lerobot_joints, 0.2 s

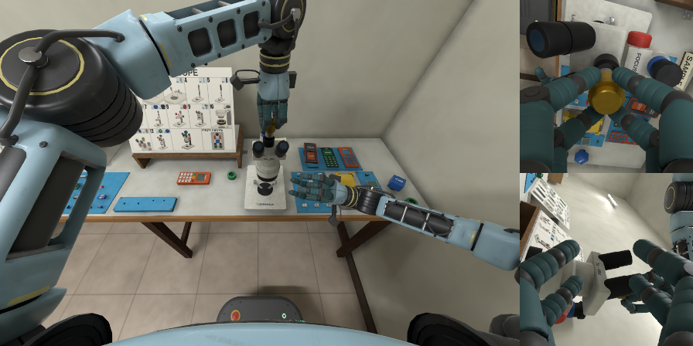R joints 48 66 -83 102 14 60 21, 412 -110 981, 8 96 26, -44 -20 87, 44, tips 19 -30 131, 19 30 131, -19 30 131, -19 -30 131. L joints 116 -2 -100 53 -65 96 66, 524 -29 1104, 3 1 -100, 98 20 4, 8, tips 19 12 130, 19 -12 130, -19 -9 130, -19 9 130. Torso joints 674. Base. Head 0 50. Camera 131 -2 1370, 64 0 -77, 0 -100 0
{"right_j1.pos": 47.5, "right_j2.pos": 65.8, "right_j3.pos": -82.7, "right_j4.pos": 101.7, "right_j5.pos": 13.7, "right_j6.pos": 60.2, "right_j7.pos": 21.0, "right_grip.pos": 39, "right_thumb_x.pos": 18.8, "right_thumb_y.pos": -29.9, "right_thumb_z.pos": 130.9, "right_index_x.pos": 18.6, "right_index_y.pos": 30.2, "right_index_z.pos": 131.1, "right_middle_x.pos": -18.6, "right_middle_y.pos": 29.6, "right_middle_z.pos": 131.2, "right_ring_x.pos": -18.6, "right_ring_y.pos": -29.8, "right_ring_z.pos": 131.2, "left_j1.pos": 115.7, "left_j2.pos": -1.9, "left_j3.pos": -100.2, "left_j4.pos": 53.3, "left_j5.pos": -65.1, "left_j6.pos": 96.2, "left_j7.pos": 65.9, "left_grip.pos": 7, "left_thumb_x.pos": 18.7, "left_thumb_y.pos": 12.0, "left_thumb_z.pos": 130.4, "left_index_x.pos": 18.6, "left_index_y.pos": -11.8, "left_index_z.pos": 130.2, "left_middle_x.pos": -18.6, "left_middle_y.pos": -8.5, "left_middle_z.pos": 130.2, "left_ring_x.pos": -18.6, "left_ring_y.pos": 8.7, "left_ring_z.pos": 129.8, "t1.pos": 674.5, "forward.pos": 0.0, "left.pos": 0.0, "turn_left.pos": 0.0, "pan.pos": -0.1, "tilt.pos": 49.9}

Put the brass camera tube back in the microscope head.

{"right_j1.pos": 47.5, "right_j2.pos": 65.8, "right_j3.pos": -82.7, "right_j4.pos": 101.7, "right_j5.pos": 13.7, "right_j6.pos": 60.2, "right_j7.pos": 21.0, "right_grip.pos": 39, "right_thumb_x.pos": 18.8, "right_thumb_y.pos": -29.7, "right_thumb_z.pos": 130.9, "right_index_x.pos": 18.6, "right_index_y.pos": 30.9, "right_index_z.pos": 131.1, "right_middle_x.pos": -18.6, "right_middle_y.pos": 29.5, "right_middle_z.pos": 130.9, "right_ring_x.pos": -18.6, "right_ring_y.pos": -29.5, "right_ring_z.pos": 131.1, "left_j1.pos": 115.7, "left_j2.pos": -2.3, "left_j3.pos": -100.6, "left_j4.pos": 53.3, "left_j5.pos": -65.5, "left_j6.pos": 96.3, "left_j7.pos": 66.0, "left_grip.pos": 0, "left_thumb_x.pos": 17.9, "left_thumb_y.pos": 4.1, "left_thumb_z.pos": 127.4, "left_index_x.pos": 19.6, "left_index_y.pos": 2.2, "left_index_z.pos": 123.6, "left_middle_x.pos": -17.6, "left_middle_y.pos": -2.4, "left_middle_z.pos": 128.0, "left_ring_x.pos": -17.6, "left_ring_y.pos": 0.8, "left_ring_z.pos": 126.0, "t1.pos": 674.5, "forward.pos": -0.1, "left.pos": 0.0, "turn_left.pos": 0.0, "pan.pos": -0.2, "tilt.pos": 49.9}
